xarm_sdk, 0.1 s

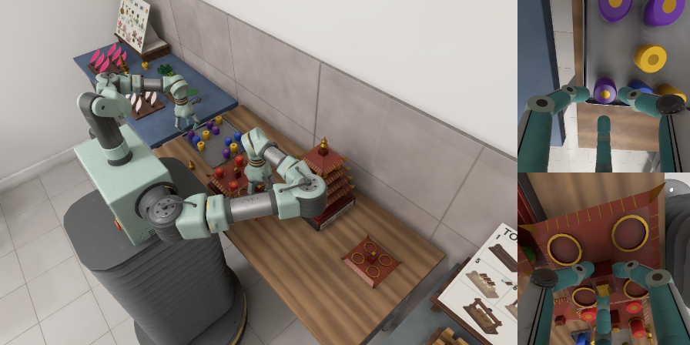R 393 -134 160, -1 0 -100, -70 71 0, 25, tips 0 -22 146, 17 10 145, -18 9 146. L 429 473 70, 0 0 -100, 56 -83 0, 41, tips 0 29 146, 25 -14 146, -25 -14 146. Base. Camera -65 -787 1118, 39 56 -73, 78 -63 -6
right.set_servo_cartesian([393.0, -133.5, 160.4, 179.8, -0.4, -135.3])
right.set_gripper_position(151)
right.move_thumb(0.0, -22.2, 146.2)
right.move_index(16.8, 9.7, 145.3)
right.move_middle(-17.9, 9.4, 145.5)
left.set_servo_cartesian([429.4, 472.6, 69.8, -180.0, -0.2, 34.1])
left.set_gripper_position(247)
left.move_thumb(0.0, 28.5, 146.1)
left.move_index(24.6, -14.3, 146.3)
left.move_middle(-25.1, -14.3, 146.3)
base.move(0.0, 0.0, 0.0)

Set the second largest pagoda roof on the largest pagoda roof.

right.set_servo_cartesian([399.1, -67.3, 175.7, 180.0, -0.1, -135.4])
right.set_gripper_position(64)
right.move_thumb(0.0, -7.9, 139.9)
right.move_index(4.3, 0.8, 138.3)
right.move_middle(-3.8, -3.4, 136.5)
left.set_servo_cartesian([429.2, 472.6, 69.7, -179.9, -0.2, 34.1])
left.set_gripper_position(246)
left.move_thumb(0.0, 28.6, 146.0)
left.move_index(24.7, -14.5, 146.2)
left.move_middle(-24.5, -13.8, 146.2)
base.move(0.0, 0.1, 0.0)
